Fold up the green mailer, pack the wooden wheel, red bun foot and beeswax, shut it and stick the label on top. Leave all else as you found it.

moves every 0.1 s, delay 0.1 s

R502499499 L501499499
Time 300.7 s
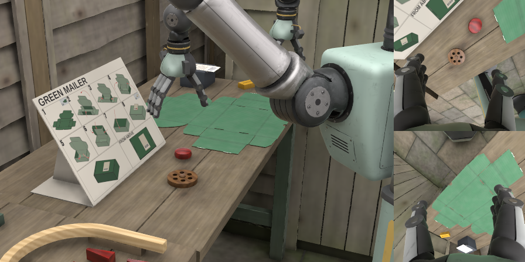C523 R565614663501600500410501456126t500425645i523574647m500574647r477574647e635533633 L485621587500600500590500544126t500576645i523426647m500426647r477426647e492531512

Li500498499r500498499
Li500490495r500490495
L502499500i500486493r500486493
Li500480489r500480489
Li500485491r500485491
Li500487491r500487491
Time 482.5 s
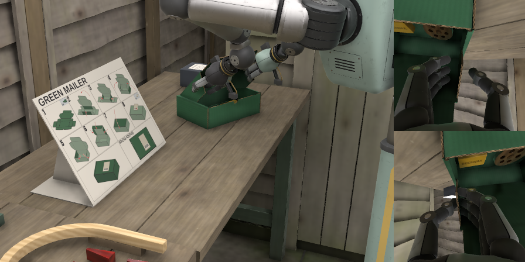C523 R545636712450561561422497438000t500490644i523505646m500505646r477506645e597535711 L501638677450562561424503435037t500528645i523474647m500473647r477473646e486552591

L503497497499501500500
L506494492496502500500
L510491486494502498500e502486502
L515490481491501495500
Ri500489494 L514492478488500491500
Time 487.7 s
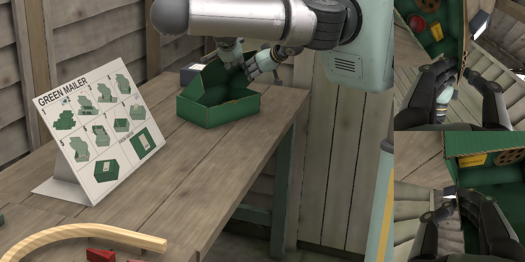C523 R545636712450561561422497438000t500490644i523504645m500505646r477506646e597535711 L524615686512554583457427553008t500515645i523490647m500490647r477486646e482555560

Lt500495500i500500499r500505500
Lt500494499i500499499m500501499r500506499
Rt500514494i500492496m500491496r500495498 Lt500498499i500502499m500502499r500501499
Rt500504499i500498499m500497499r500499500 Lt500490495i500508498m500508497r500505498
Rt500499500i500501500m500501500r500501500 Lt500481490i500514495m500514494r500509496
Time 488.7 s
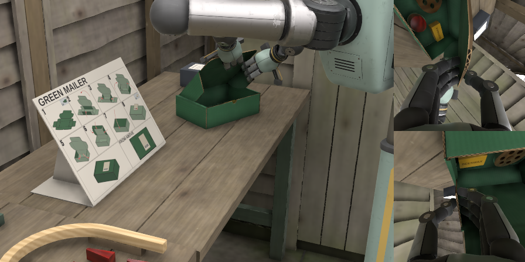C523 R545637712450562561421497438001t500488645i523506646m500507647r477509646e597535711 L524615686512554583456428553000t500510644i523494646m500495647r477495645e482555560

Rt500489500i500513501m500512500r500511500
Rt500488500i500514501m500514500r500512500
Rt500488500i500514500m500513500r500512500
Rt500488500i500513500m500512500r500512500
Rt500487500i500513500m500512500r500512500
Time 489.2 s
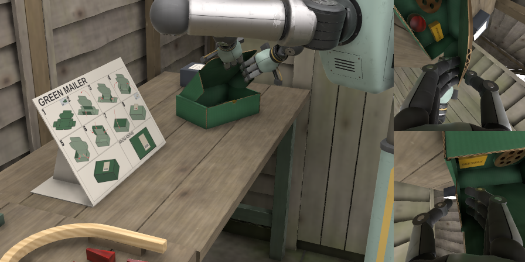C523 R545637712450562561421497438029t500475645i523521646m500522646r477522646e597535712 L524615686512554583456428553000t500510644i523494646m500495647r477495645e482555560

Rt500487500i500512500m500512500r500512500
Rt500487500i500512500m500512500r500512500
Rt500487500i500512500m500512500r500512500
Rt500487500i500512500m500512500r500512500
Rt500492500
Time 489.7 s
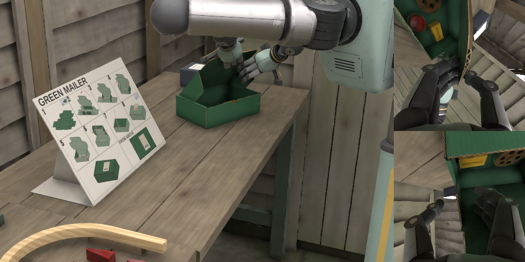C523 R545637712450562561421497438063t500458645i523539646m500539647r477539646e597535712 L524615686512554583456428553000t500510644i523494646m500495647r477495645e482555560

hold
hold
R502499498
R506496494500498498500e499488494
R510492490498497495500e502478491
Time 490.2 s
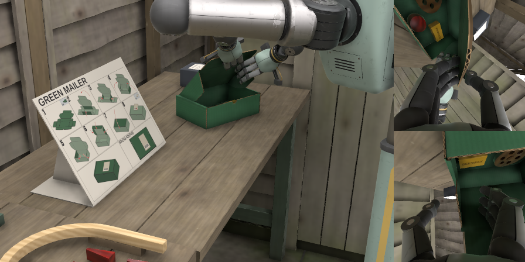C523 R545637712450562561421497438079t500451645i523547646m500547647r477547646e597535711 L524615686512554583456428553000t500510644i523494646m500495647r477495645e482555560

R515490485494499493500e511477498
R520491482490500491500
R522495485486500488500
R524498493484500486500e547497533
R532500510482500486500
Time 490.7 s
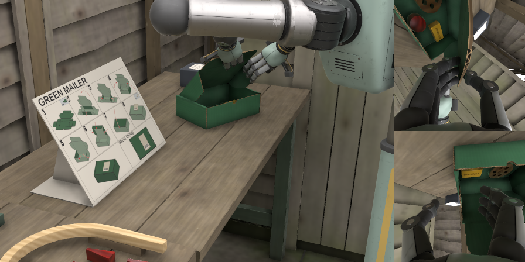C523 R553633704459576550423500436079t500450645i523547646m500548647r477547646e605524713 L524615686512554583456428553000t500510644i523495646m500495647r477495645e482555560

R538501527483500486500
R537500537487500489500 Lt500477487i500515493
R529499540491497492500
R512496543495489493500e547519515
R495495545498481493500e527521511
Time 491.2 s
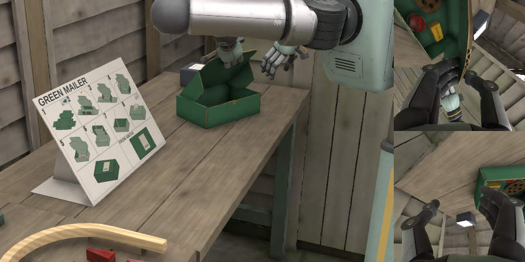C523 R571634717477594527424500435079t500450645i523547646m500548647r477547646e641528730 L524615686512554583456428553000t500510644i523495646m500495647r477495645e482555560

R481494543501476493500
R471493539503473493500
R467493536503471494500
R466493535503470494500
R465493532503470494500e463495491
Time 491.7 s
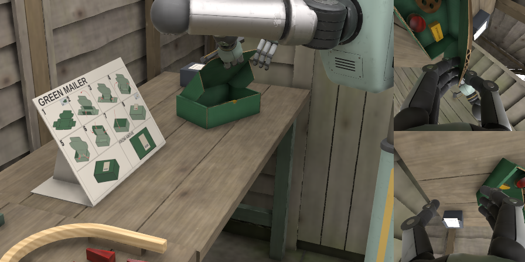C523 R560631740480596517461508408079t500450645i523547646m500548647r477547646e643533732 L524615686512554583456428553000t500510644i523495646m500495647r477495645e482555560

R462494527504470495500e457501490
R457497513504472495500e453510489
R455502498503475495500e449510484
R455505485503479497500e450507480
R457506477503483498500e454508478
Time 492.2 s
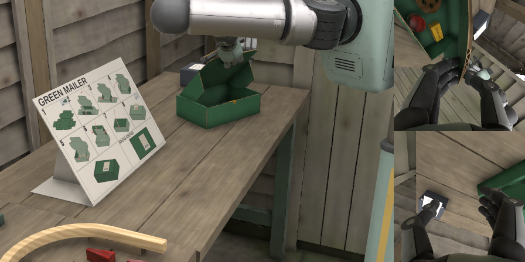C523 R537630750483598511515514402079t500450645i523547646m500548647r477547646e620534726 L524615686512554583456428553000t500510644i523495646m500495647r477495645e482555560

R458507474503484498500e453509474
R459507474502484498500e455512472
R459507474502485498500e456520470
R459507475502485498500e456523465
R460507475503484498500e455527458
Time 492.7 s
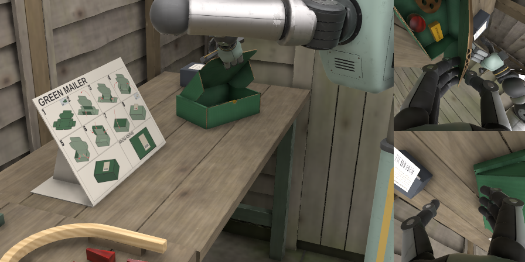C523 R513634737484598510545516412079t500450645i523547646m500548647r477547646e596540712 L524615686512554583456428553000t500510644i523495646m500495647r477495645e482555560

R463507475503486498500e457532452
R474508475501492499500e469527462
R486507478e484515479
R496507485e494506491
R502506490e499502499
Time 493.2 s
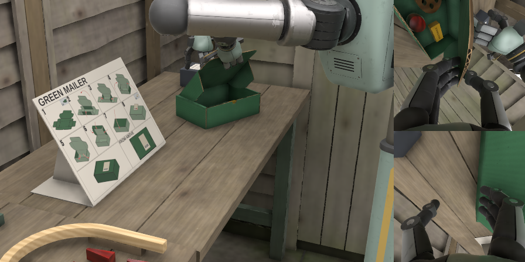C523 R495638724485598509562517424079t500450645i523547646m500548647r477547646e578552693 L524615686512554583456428553000t500510644i523495646m500495647r477495645e482555560

R505504493e501503503
R505503496e501502503 L502500500503500502500t500478488i500515492
R505502498e500503500 L503504499513501509500
R504501498e499503498 L504508496522502516500
L503511494525501519500
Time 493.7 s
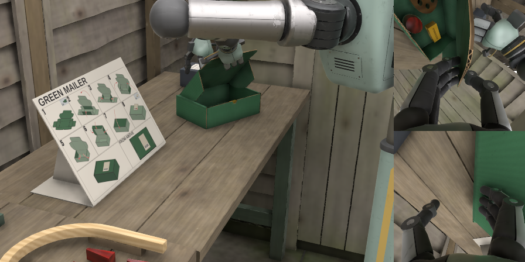C523 R496641721485598510562517423079t500450645i523547646m500548647r477547646e579551695 L524615686510548587461421548000t500510644i523495646m500495647r477495645e482559558

R503501498 L503513496525501520500i500517491r500508496
Ri500502500 L502515497525501520500r500506497
Rm500502500 L501517498525502519500e507544512
Ri500504500m500503500r500502500 L500518500523502519500t500476487r500503499
L499518501521502518500
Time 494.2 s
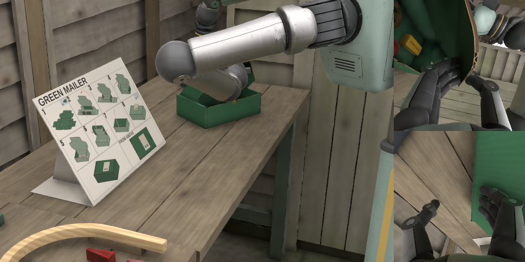C523 R496641720485598510562517423077t500450645i523546646m500546647r477546646e579552695 L526622683503507600493400507000t500511645i523494646m500496646r477498644e486583556

Rm500504500 L498517501519502516500
Ri500505501r500503501 L498515502516502515500m500514493r500505498
Rm500505500 L497514503512502512500
Ri500506500 L497512504507502507500
Rm500505500r500503500 L498507503503501504500i500514493r500507496
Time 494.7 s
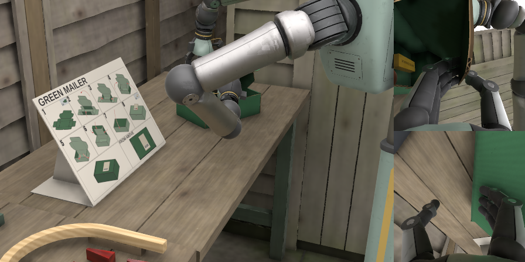C523 R496641720485598510562517423078t500450645i523546647m500547647r477547647e579552695 L525629684510477597520405475000t500511645i523496645m500496646r477495645e490599564

Li500512494r500509495
Ri500506500r500504500 L499501501
Ri500507500 L499501501500500500500
Rm500505500
Ri500507499r500504499
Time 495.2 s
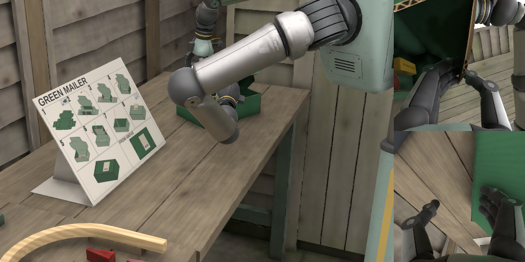C523 R496641720485598510562517423079t500450645i523547647m500547647r477547647e579552695 L525631684512474596522407472000t500511645i523497645m500496646r477494646e491601565

L499500501499500500500t500482491i500509496m500511495r500508497
R502502499501502500500i500507499 L499500499495501497500t500494498i500503499m500504499r500503499
R502502500501505500500m500505499 L498500498492501493500t500501500i500499500m500499500r500499500
R502502500i500507499 L498502500491498492500e496490496
Rr500501500 L498505501491495492500t500500499i500498500m500499499r500500499
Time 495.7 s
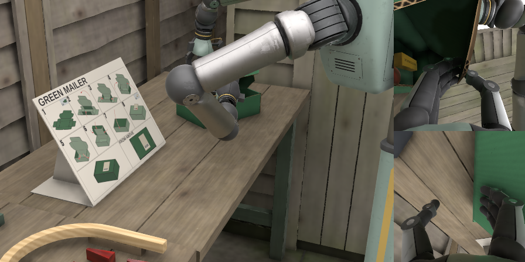C523 R496641721485598511558518421080t500450645i523548647m500549647r477550646e579552694 L525631683511480597516404478000t500513646i523497645m500495647r477493646e490598563

L499506502488494490500t500499499i500498500m500498500r500499500
Rr500499500 L500506502484493488500t500500499i500496500m500496500r500497500
Rm500502500 L500506501480492486500t500502499i500491501m500491501r500493500
L501507501477491484500t500506498i500487501m500487500r500489499e492479498
R502502498i500506500r500498500 L502507500475489484500t500509498i500485501m500486500r500486499
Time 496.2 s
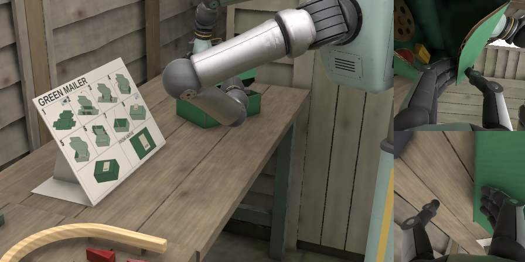C523 R496641721486598511558518421081t500450645i523549646m500550646r477550646e578552694 L525635684497507600494400507013t500520646i523491646m500489647r477486647e489594560

R502502497500500501500i500505500m500501501 L502508500474489485500t500511498i500486501m500486500r500486500
R503503497 L502509499476490487500t500513498i500486501m500487500r500489501
R503503497500501501500 L501509499478491490500t500514498i500487500m500488500r500491501
R503504496501501501500 L501510499480491493500t500512499i500491500
R503505496i500507500 L500511498483491495500
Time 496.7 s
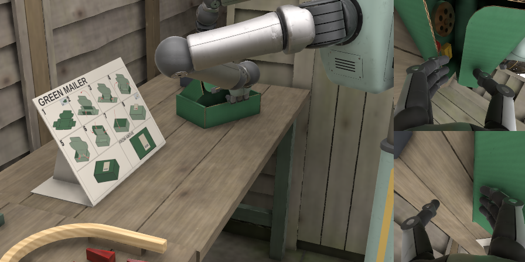C523 R497641720485598512558519421079t500450645i523547646m500548647r477548646e579552695 L527640683487549586467416543050t500538643i523470647m500470647r477469647e484581564

R503505496501500501500m500503500 L499512498487492498500t500504500
R503506496i500508500 L499513498490492500500t500502501
R503506496501500502500i500509500 L500513498494495500500t500500501e502498521
R503506496501500502500 L500514498497498500500t500499502e502502509
R503506497i500510500m500505500 L501515499t500499502e501506503
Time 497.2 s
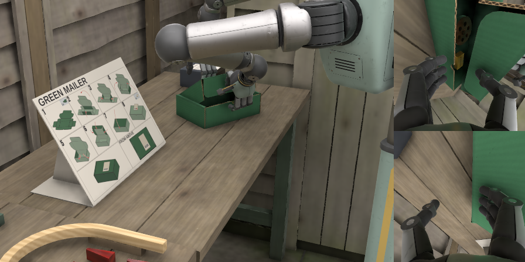C523 R497642720483598514558521421078t500450645i523546646m500546647r477548646e581550697 L528647681479563574460425553056t500541643i523467647m500467647r477467647e483576576

R503507497502500501500m500505499 L501513499t500499502e501505502
R503507497502501502500i500511500 L501512498t500499502e502506501
R503507497m500506499 L501511498t500499501
R503507497501500502500i500512500 L501510499t500500501
R503507497m500505500 L501508499
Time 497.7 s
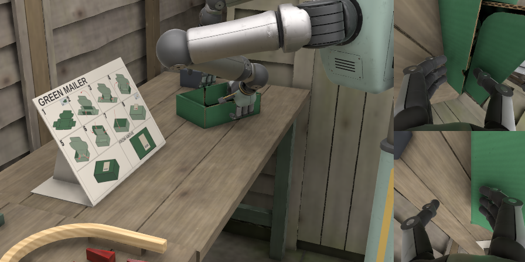C523 R498643719482597516557523421080t500450645i523546646m500548646r477548646e582550699 L529653679479564574460426554051t500536645i523467647m500467647r477467647e484580576

Ri500513500 L500505499
hold
R502506498
Ri500514500
L500499501t500503500
L502500498501501499500t500504500
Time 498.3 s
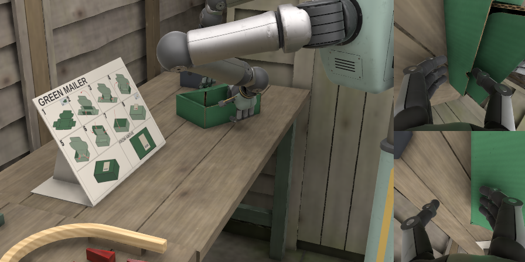C523 R498643719482597516557524422080t500450645i523546647m500548646r477548646e582550699 L529655678479564574460426554050t500535645i523467647m500467647r477467647e484581576

R503507498i500515500 L504499495502503498500
R504508498501500502500 L505497490501504495500
R504509497m500504501 L506493487500506492500t500504500
R504510497501501502500i500516499 L503486483499509488500t500504500
R503509498 L499479479498511484500t500499500
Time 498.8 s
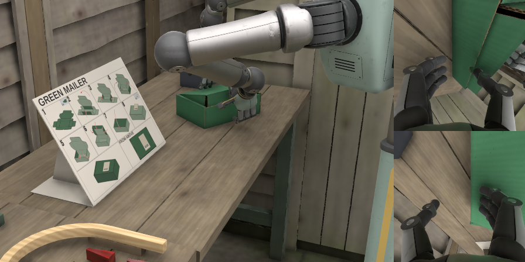C523 R498643719481597517557525422081t500450645i523546647m500549647r477548646e583549700 L531654673492565576457429556053t500538645i523467647m500467647r477467647e484579569

L489476475495509483500t500497500e501466457
R503502497 L482477475494507485500
R505492496m500501500 L487485484496504491500t500497500
R507482493500500501500m500499500 L495494495
R513479484499500500500i500498500m500497500
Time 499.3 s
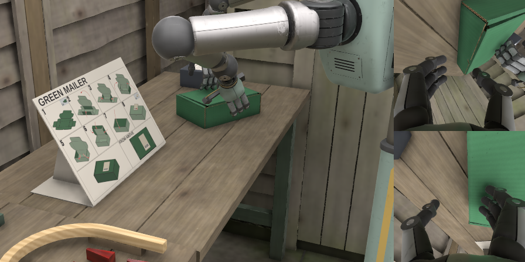C523 R499642717481597518557526422083t500450645i523559646m500551647r477548646e584549701 L526644663517568571450444566051t500536645i523467647m500467647r477467647e484566547

R521482475i500490501
R524491470i500488501
R523500471501500501500m500499499
R516509479
R509515489501500501500i500498500
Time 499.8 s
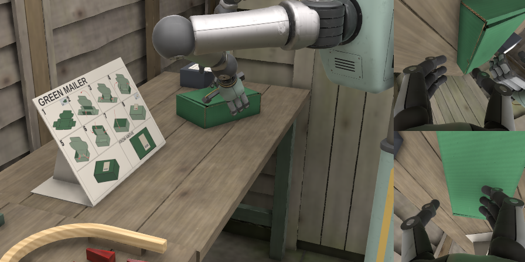C523 R509637703480596518557526422080t500450645i523550647m500548647r477548646e591541707 L526644663517568571450444566050t500535645i523467647m500467647r477467647e484565547

R505517495502500501500
R504515498502500501500
R503510499e497504498
R502505499
hold
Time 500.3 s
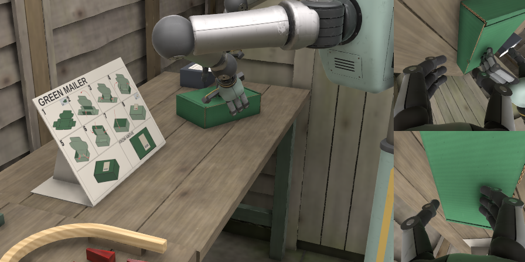C523 R511645701479596520556529422080t500450645i523548647m500548646r477548646e590544708 L526644663517568571450444566050t500535645i523467647m500467647r477467647e484565547

R501502501500500501500
hold
hold
Ri500501500
R502497501t500501500i500498500m500498500r500498500 Lt500501500i500498500m500498500r500498500
R503483505501498501500t500505500i500495500m500494500r500494500 Lt500505500i500495500m500495500r500495500
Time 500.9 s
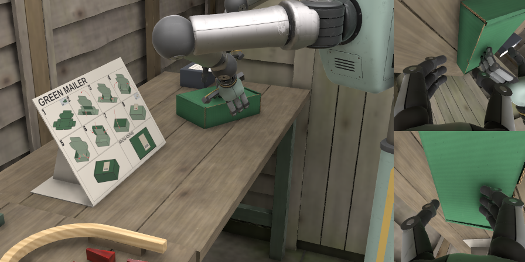C523 R511645701479596520556529422080t500450645i523548647m500548646r477548646e590544708 L526644663517568571450444566050t500535645i523467647m500467647r477467647e484565547

R505469512502496503500t500508500i500491500m500491500r500491500 Lt500507500i500493500m500493500r500492500
R508472525503493504500t500511500i500489500m500489500r500489500 Li500494500r500494500
R510484537505491505500t500509500i500488500m500489500r500488500 L501497502498499502500
R511493543506489506500t500508500i500488500m500488500r500488500 L495487515491497509500
R511497545506489507500t500508500i500489500m500488500r500488500 L487475529484494516500
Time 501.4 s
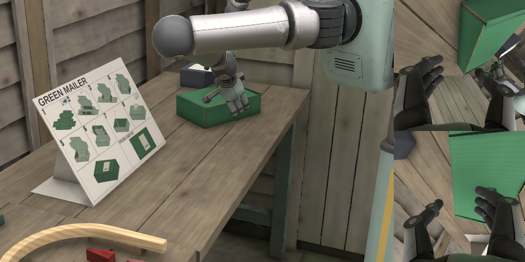C523 R513635712472593522562536430060t500459645i523536647m500537646r477537646e600537715 L526643663516569570450444566063t500541645i523460647m500460647r477460647e484565548

R511498546505489507500t500510500i500495500m500495500r500496500e532499521 L482470536481493520500e501446593
R512499547506488507500t500510500i500495500m500495500r500496500 L480470538481492520500e514444596
R512498546506488507500t500505500 L479476539483492515500e524456585
R512498544506488506500t500501499i500499500m500499500r500500501e533516520 L480486540485493509500
R511498544506489506500t500506498i500497499m500497499r500497499e534519519 L479495542488494503500
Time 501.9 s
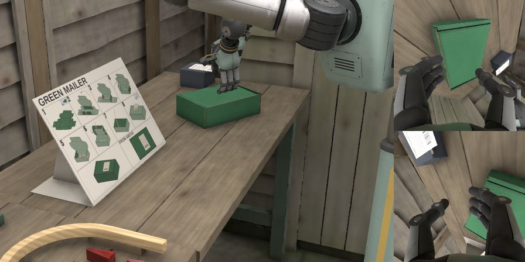C523 R519634737455586524570550449038t500470645i523526647m500526646r477527646e618537726 L515631681485588545458453577064t500541645i523460647m500460647r477460647e487541591

R510501544506489507500t500502500i500499500m500499500r500499500e533521516 L479502543491494498500
R510502544506489508500t500504500i500498500m500498500r500498500e532523514 L478506542493495496500
R512505544507490508500t500510497i500495499m500495499r500495499 L478507541493495496500
R515510540507491510500t500500501i500501500m500500501r500500501 L479507541493495496500
R516516534506493512500t500498501e529533508 L480507539494495496500e538509549
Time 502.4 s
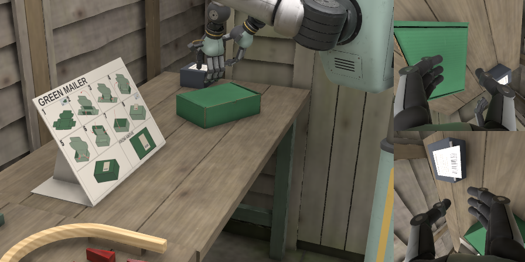C523 R524635762439576522571564471030t500475644i523523646m500523646r477524646e636548735 L504633705484595526449469580064t500542645i523460647m500460647r477460647e500541617

R514517525505496511500m500503501r500502501e523533506 L483505531496496497500e538506542
R511515514504499508500e514525503 L487500523498497499500e532509532
R507513507503500507500 L489501515498497499500e530517529
R507513506502500507500 L488503513497498498500e535524531
R507513507502500506500 L491503514498498498500e542528531
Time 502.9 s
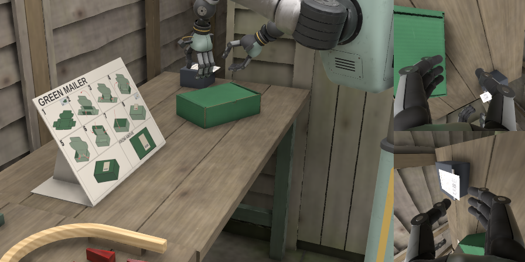C523 R530643775426563524560578481033t500474645i523525646m500525647r477525647e648561737 L496636721488598516442480579064t500542645i523460647m500460647r477460647e517546637

R505508505502500504500 L497499510e529522521
R502502500 Le512511508
hold
L499499495
hold
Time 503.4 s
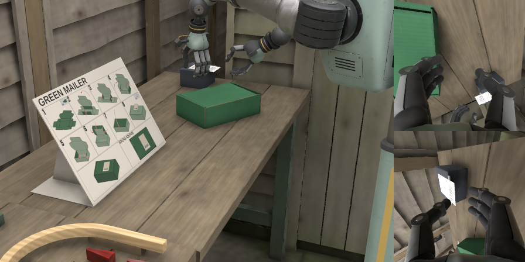C523 R532647777422557525555582483033t500474645i523525646m500525647r477525647e651565737 L493636726490598514441483579064t500542645i523460647m500460647r477460647e528553645

hold
hold
hold
L501499495
L500499493
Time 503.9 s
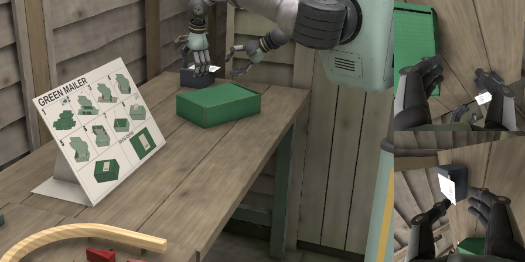C523 R532647777422557525555582483033t500474645i523525646m500525647r477525647e651565737 L493636726489598514441483578064t500542645i523460647m500460647r477460647e528553645

hold
hold
hold
R490504500500499500500 L502499497
R479509501500498500500
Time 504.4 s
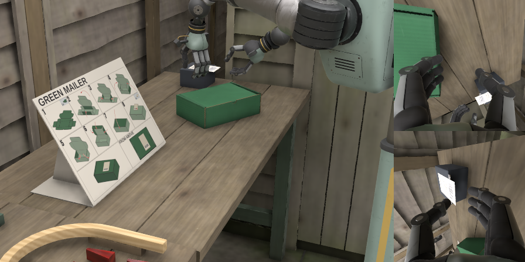C523 R532647777422557525555582483033t500474645i523525646m500525647r477525647e651565737 L493636725489598514440482578064t500542645i523460647m500460647r477460647e527553644

R473508502
R474505504 L500500496
R482501504
R491499501
R498498500
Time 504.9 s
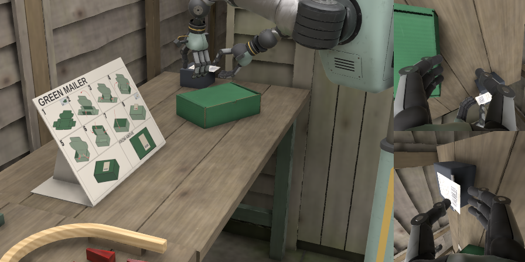C523 R519651779422558523555582484033t500474645i523525646m500525647r477525647e638570736 L493637725490598514440482578064t500542645i523460647m500460647r477460647e526552644

R500498499
hold
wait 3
R500498498
hold
hold
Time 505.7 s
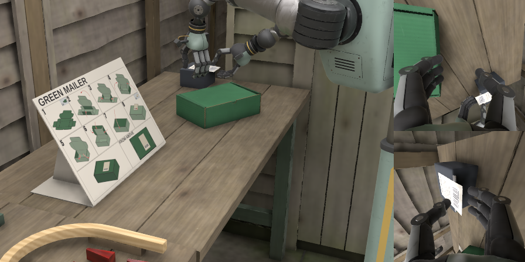C523 R519651779422557523555582484033t500474645i523525646m500525647r477525647e637570735 L493636725489598514440482578064t500542645i523460647m500460647r477460647e527552644

R500498499
hold
Rt500506500m500496500
Rt500510498m500493498
Rt500511497
Rt500511496m500493498
Rt500510497m500493498
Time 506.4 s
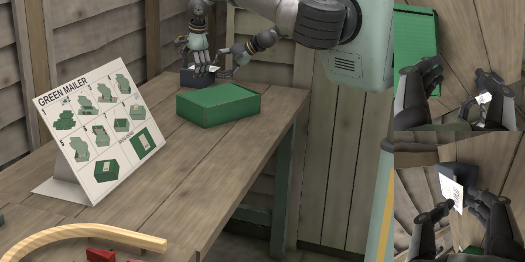C523 R519651780422557523555582484019t500482643i523525646m500519645r477525647e637570735 L493636725489598514440482578064t500542645i523460647m500460647r477460647e527552644

Rt500508498m500494498
Rt500508498m500494497
Rt500507498m500494497
Rt500507498m500494498
Rt500507497m500494497
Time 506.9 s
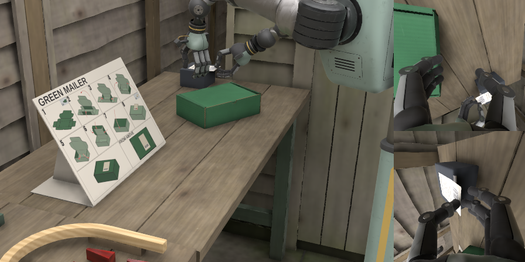C523 R519651780422557523555582484000t500494640i523525646m500510642r477525647e637570735 L493636725489598514440482578064t500542645i523460647m500460647r477460647e527552644

Rt500507498m500494497
hold
hold
R501496498t500505499m500493497
R501493497
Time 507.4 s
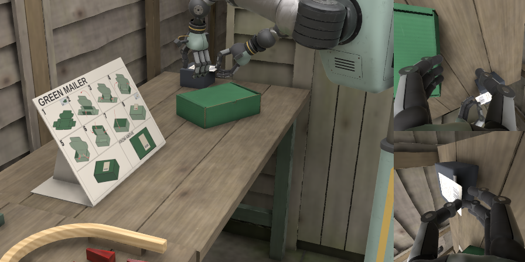C523 R519651779422558523555582484000t500498640i523525646m500509641r477525647e637570735 L493636725489598514440482578064t500542645i523460647m500460647r477460647e527552644

R502488497m500495498
R504483496
R505467495499500498500t500504498
R505452491499500496500
R505451480499502495500e507466501
